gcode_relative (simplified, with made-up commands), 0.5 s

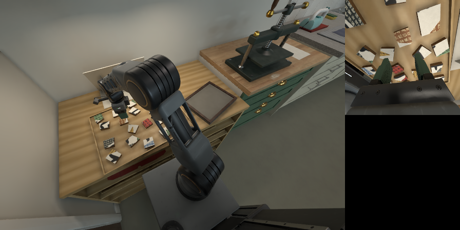R 505 169 106, 0 0 -100, 98 -19 0, 55. Base. Head -27 54. Camera 5 133 666, 52 -27 -81, -46 -89 0

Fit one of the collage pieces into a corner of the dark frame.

G91 G1 X8.2 Y21.7 Z1.4 A0.2 B-0.1 C6.4 S54.8
